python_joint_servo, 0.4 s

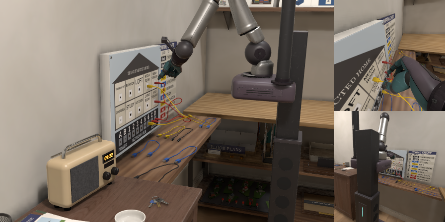R joints -16 27 14 123 97 -60 17, 504 39 351, 66 -3 -75, 0 -100 4, 13, tips 15 27 124, 15 67 125, 7 44 74, -10 40 66, -21 39 60. Torso joints 865. Base. Camera -117 1757 624, 32 -92 -24, -94 -33 1
arm.servo_j([-0.272, 0.472, 0.247, 2.143, 1.695, -1.046, 0.292])
arm.gripper.move(0.013)
arm.move_thumb(0.015, 0.027, 0.124)
arm.move_index(0.015, 0.067, 0.125)
arm.move_middle(0.007, 0.044, 0.074)
arm.move_ring(-0.010, 0.040, 0.066)
arm.move_little(-0.021, 0.039, 0.060)
torso.move(0.865)
base.move(0.000, 0.000, 0.000)

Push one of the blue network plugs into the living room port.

arm.servo_j([-0.274, 0.474, 0.247, 2.141, 1.697, -1.049, 0.291])
arm.move_thumb(0.014, 0.027, 0.124)
arm.move_middle(0.007, 0.043, 0.074)
arm.move_little(-0.022, 0.039, 0.059)
base.move(0.000, 0.011, 0.000)
